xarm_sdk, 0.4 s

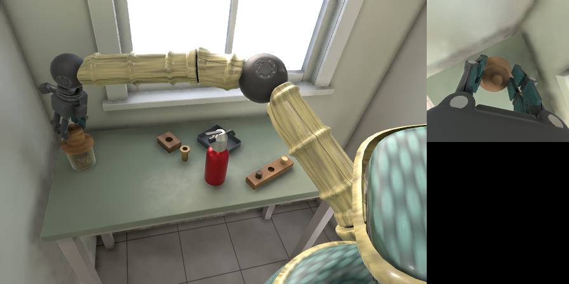R 858 310 982, 29 20 -94, 56 -83 0, 52. Camera 76 260 1560, 63 -39 -67, -46 -88 8
arm.set_servo_cartesian([858.1, 310.0, 981.6, -180.0, -20.4, 34.0])
arm.set_gripper_position(397)

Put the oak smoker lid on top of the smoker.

arm.set_servo_cartesian([858.3, 309.7, 980.3, -180.0, -20.4, 34.0])
arm.set_gripper_position(596)
